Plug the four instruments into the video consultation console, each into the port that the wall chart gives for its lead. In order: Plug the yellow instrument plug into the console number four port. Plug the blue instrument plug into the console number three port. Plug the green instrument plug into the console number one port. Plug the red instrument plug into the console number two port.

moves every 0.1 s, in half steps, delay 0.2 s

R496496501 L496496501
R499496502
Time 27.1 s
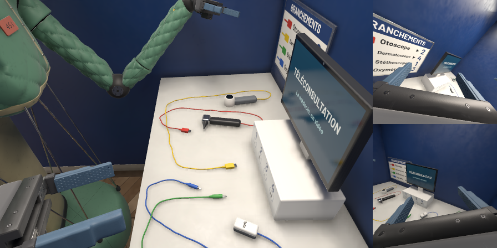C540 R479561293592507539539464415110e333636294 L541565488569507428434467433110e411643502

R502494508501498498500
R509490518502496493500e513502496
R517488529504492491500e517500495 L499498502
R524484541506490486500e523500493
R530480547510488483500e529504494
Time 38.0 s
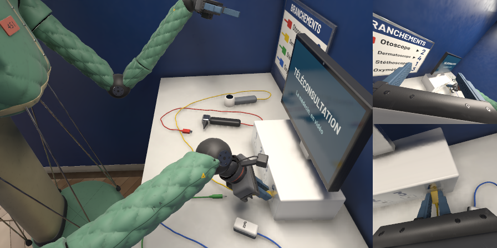C540 R551647348569572499499500400017e411608273 L541565488569507428434467433110e411643502

hold
hold
hold
hold
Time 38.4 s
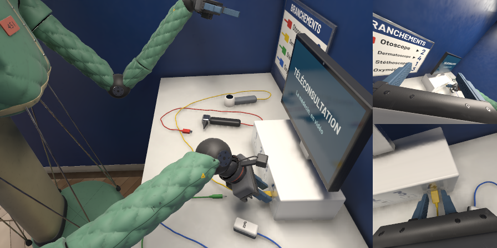C540 R551647348569572499499500400032e411608273 L541565488569507428434467433110e411643502

R494486502
R484466503e501496498
R464452506500504500500e493494492
R436450516500510500500e485498492
R414462525500518500500e477510498
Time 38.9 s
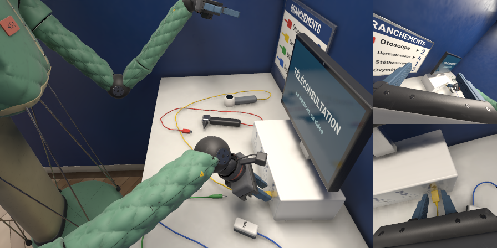C540 R549643348569572499499500400032e410606271 L541565488569507428434467433110e411643502

R401480533500524500500e474528510
R398496536501528502500e475544522
R395502539501530502500e475552530
R395502539499530502500e476554534
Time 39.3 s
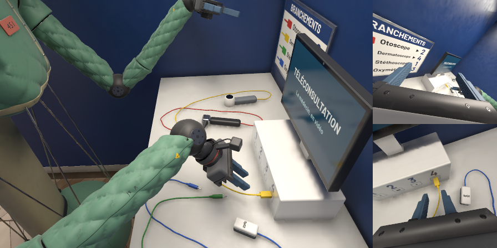C540 R531637353568572490485500401032e403609271 L540565488569507428434467433110e411643502

R389502540501530502500e474558539
R397510538501528502500
R404526534499524502500
R422536527499516502500
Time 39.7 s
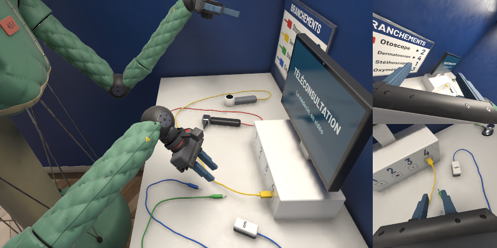C540 R509638361564573477465501406032e397619277 L541565488569507428434467433110e411643502

R449536517
R474526510
hold
hold
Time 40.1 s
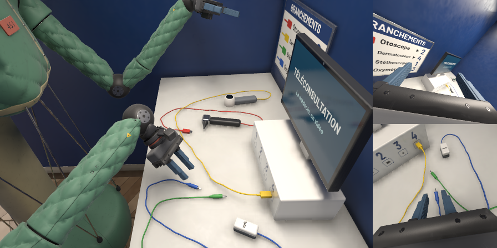C540 R496645365561574470456500410032e391624280 L541565488569507428434467433110e411643501

hold
R506516498500500500493
R513534496e497512511
R515542496e495514512
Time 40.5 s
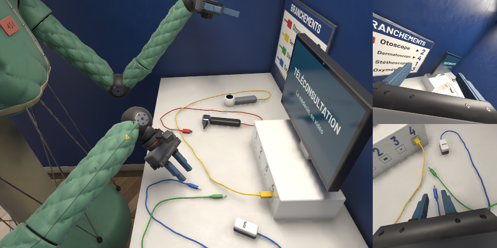C540 R496646366560574470456500410032e391625280 L541565488569507428434467433110e411643501

R515538496e496510509
R511532495e500506506
R507522496e502506506
R503512497e501506504
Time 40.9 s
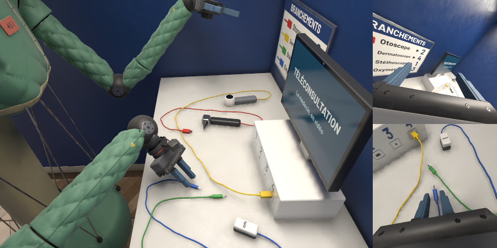C540 R499655364560574470456500410025e390626281 L541565488569507428434467433110e411643501

R500502500
R498498501500500500475
hold
hold
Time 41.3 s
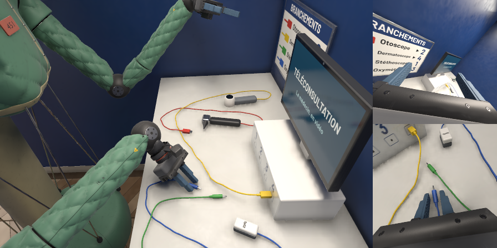C540 R500658364560574470456500410023e389627281 L541565488569507428434467433110e411643501

hold
hold
hold
R511480501
R527462500500498500500
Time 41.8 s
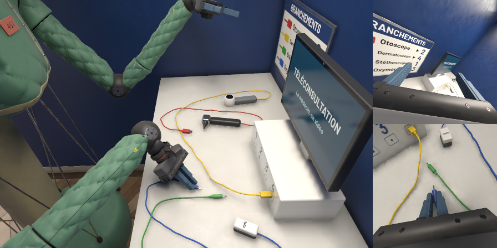C540 R500658364560574471456500410010e389627281 L541565488569507428434467433110e411643501

R557450502500488500500
R578454504500478500500
R593468506500468500500e557472494
R597482505500464500500
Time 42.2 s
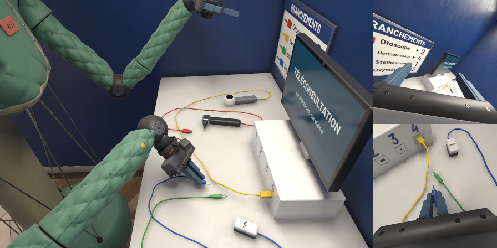C540 R511650364562574475463499407010e398623281 L541565488569507428434467433110e411643501

R597488505501462498500
R593490504501462498500
R585492505502466499500e546476501
R570496505500474500500
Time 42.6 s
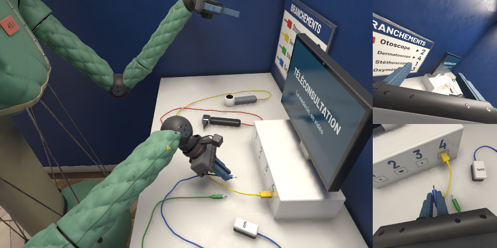C540 R532648365567574492488500401010e408616278 L541565488569507428434467433110e411643501

R553498503500486500500
R538498502500494500500
R518498503
R502498501
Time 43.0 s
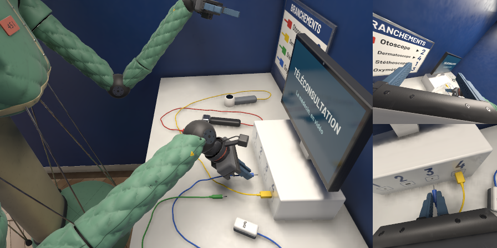C540 R544648366567575500501500400010e415613280 L541565488569507428434467433110e411643501

hold
hold
R504496501
R512496499500498500500
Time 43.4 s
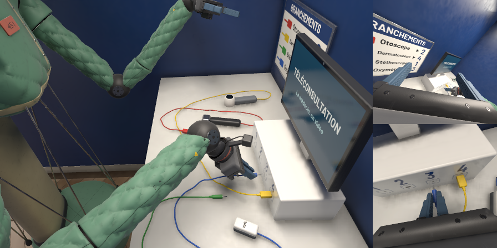C540 R545648366567574500501500400010e415614280 L541565488569507428434467433110e411643501

R513494501
R511494501
R511496501
R513496501
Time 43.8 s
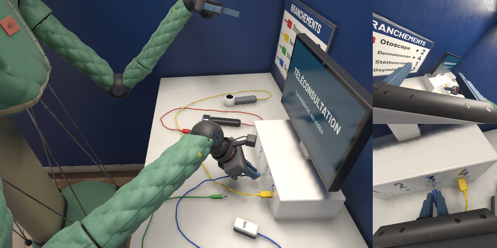C540 R548648366567575501502500400010e417613281 L541565488569507428434467433110e411643501

R515494500
R516494499
R516494499
R521496500e512514519
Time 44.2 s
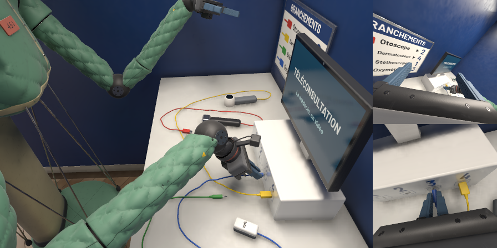C540 R550648365566575501502500400010e419613282 L541565488569507428434467433110e411643501

hold
hold
R504494501
R500494500
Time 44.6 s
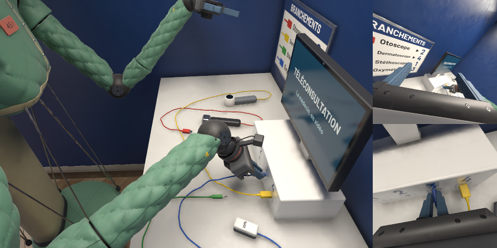C540 R551648365565576501502500400010e419614283 L540565488569507428434467433110e411643501

R496494501
R494494502
R494494502
hold
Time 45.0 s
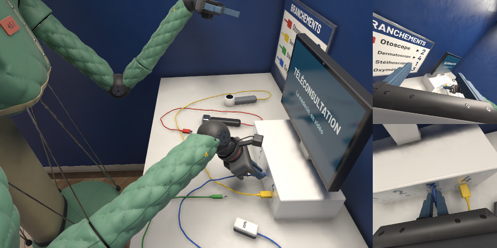C540 R551648365566575501501500400010e419614283 L541565488569507428434467433110e411643502

hold
hold
R494494502500500500522
hold
hold
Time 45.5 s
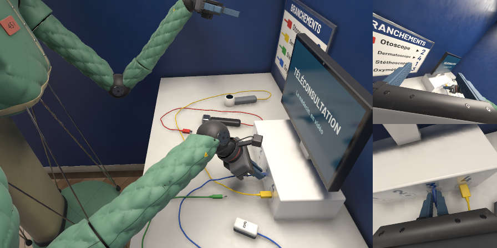C540 R551648365567575501502500400010e419614282 L541565488569507428434467433110e411643501

hold
R498494501
R492480500
R479462500
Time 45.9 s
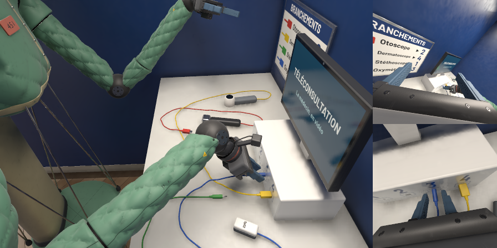C540 R550648365567575501502500400032e418614282 L541565488569507428434467433110e411643501

R455450496
R434450488499500498500e473476464
R417466480e454472455
R405488473499502498500e442466450
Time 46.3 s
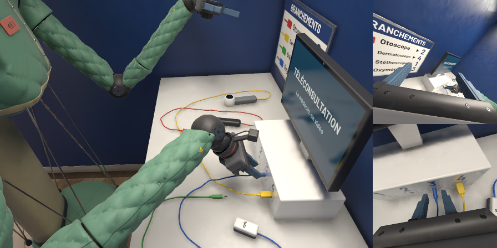C540 R544641365567574501502500400032e415609276 L541565488569507428434467433110e411643501

R402500470e439458447
R400508471500502500500e437456449
R411518474e442462458
R422530477500502500500
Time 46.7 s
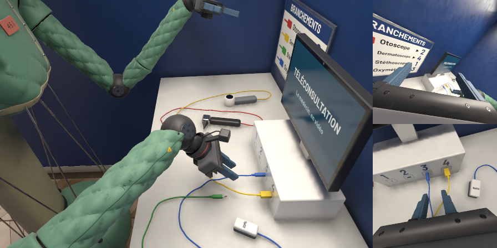C540 R525639359568574500501500400032e401599264 L540565488569507428434467433110e411643502

R445536483
R468528490
R484516496
hold
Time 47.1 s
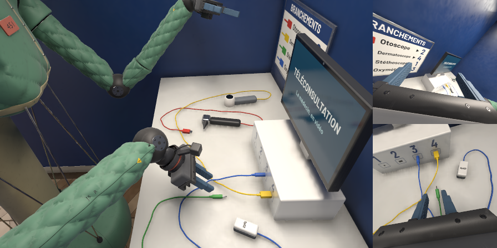C540 R511645354568573500500500400032e392594259 L541565488569507428434467433110e411643502

hold
hold
R513512501499500498493
R527528500499502498500
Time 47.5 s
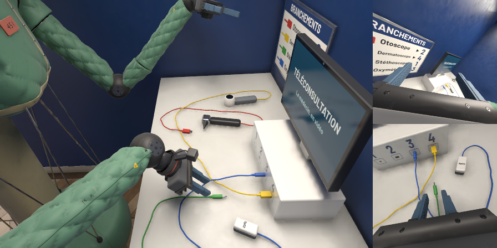C540 R510647354568574500500500400032e392594258 L541565488569507428434467433110e411643502

R534538501
R530536502500502500500
R521530500e507538525
R513524501
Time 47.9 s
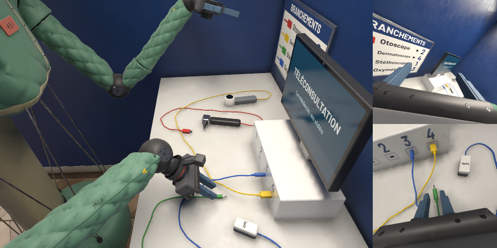C540 R517654354568573499498500400025e394601263 L541565488569507428434467433110e411643502

R502512501
hold
hold
R498496501500500500475
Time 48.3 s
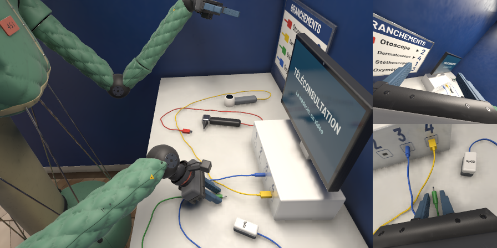C540 R519658354568573499498500400025e393604265 L541565488569507428434467433110e411643502

hold
hold
hold
hold
hold
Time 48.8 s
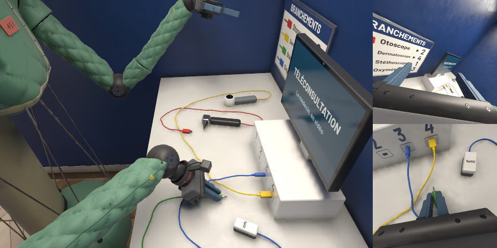C540 R519658354568573499498500400010e393604265 L541565488569507428434467433110e411643502

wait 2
R484484503
R473468508
R480440516
R496420530e528496504
R518426555e547532534
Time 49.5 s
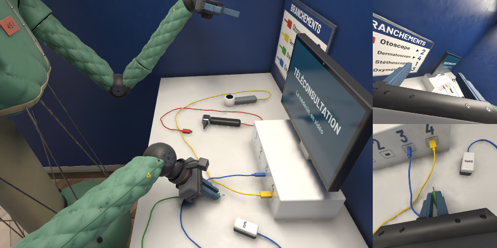C540 R515654355568573499498500400010e394601263 L541565488569507428434467433110e411643502

R533450578e562568563
R546474593e571584586
R549488598499500498500e571584596
R550494600e573578602
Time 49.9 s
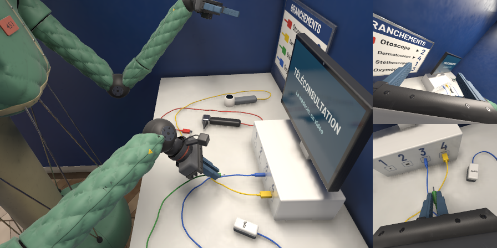C540 R520641367568573499498500400010e405611273 L541565488569507428434467433110e411643502

R547498599e571570602
R551500598502502499500
R553508589
R553522568
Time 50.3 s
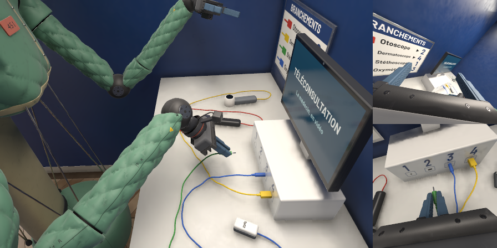C540 R531641387568573498498500400010e419626294 L541565488569507428434467433110e411643501

R550532542
R543526519
R533512507e517508530
R516500499
